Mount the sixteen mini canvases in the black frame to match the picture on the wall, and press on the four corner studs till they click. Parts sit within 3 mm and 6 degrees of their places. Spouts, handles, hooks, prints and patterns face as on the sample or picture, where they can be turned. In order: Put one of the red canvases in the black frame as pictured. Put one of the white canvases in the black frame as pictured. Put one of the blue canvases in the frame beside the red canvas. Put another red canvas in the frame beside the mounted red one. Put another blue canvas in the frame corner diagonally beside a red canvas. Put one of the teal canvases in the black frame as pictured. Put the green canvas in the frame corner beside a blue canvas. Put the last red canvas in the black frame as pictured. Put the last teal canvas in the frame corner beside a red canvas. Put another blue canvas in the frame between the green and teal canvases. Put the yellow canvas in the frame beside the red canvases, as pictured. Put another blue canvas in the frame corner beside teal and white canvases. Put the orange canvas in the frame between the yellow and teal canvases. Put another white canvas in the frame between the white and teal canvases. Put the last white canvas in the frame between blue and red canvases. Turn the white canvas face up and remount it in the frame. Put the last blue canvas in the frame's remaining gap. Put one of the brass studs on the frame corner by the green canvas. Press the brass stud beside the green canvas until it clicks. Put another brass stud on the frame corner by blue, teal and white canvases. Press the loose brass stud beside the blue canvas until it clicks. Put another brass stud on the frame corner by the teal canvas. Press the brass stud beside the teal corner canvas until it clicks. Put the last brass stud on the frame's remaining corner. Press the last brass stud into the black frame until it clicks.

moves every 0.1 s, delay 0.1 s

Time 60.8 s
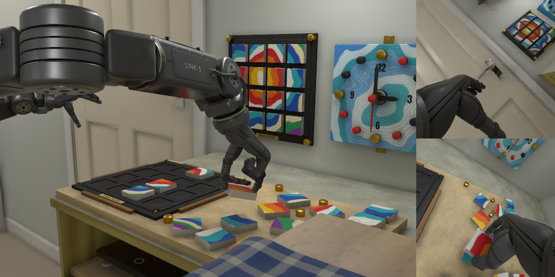C512 R512562447477597488588526540031t513508604i512566605m505538553r492535547l482535543e460500381 L404552601559571539441571461081t513510603i518411604m503410605r489410602l476412586e294556554

R454500546500450502500e508496516
R453500546501451501500
R453499546503451499500
R453500545505451499500
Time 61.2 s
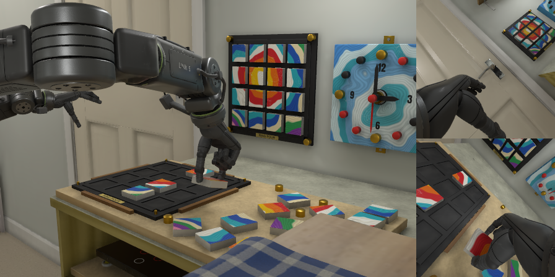C512 R499562461485596477555527579031t513508604i512566605m505538553r492536547l482535543e463499386 L404552601559571539441571461081t513510603i518411604m503410605r489410602l476412586e294556554

R453500544506451499500
R453500543508450500500e510503523
R454500543509451500500e510503525
R454500543511451501500
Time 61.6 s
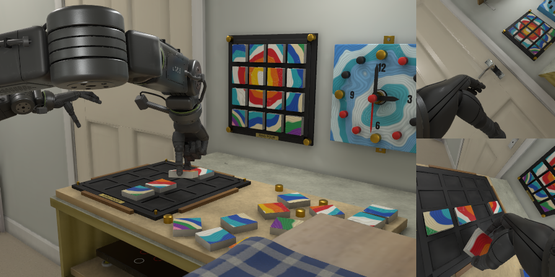C512 R485562475499598478506522597031t513508604i512566605m505538553r492536547l482535543e465500393 L404552601559571539441571461081t513510603i518411604m503410605r489410602l476412586e294556554

R454500543511451503500
R455501543512451505500
R459504539511455506500
R464509535510461506500
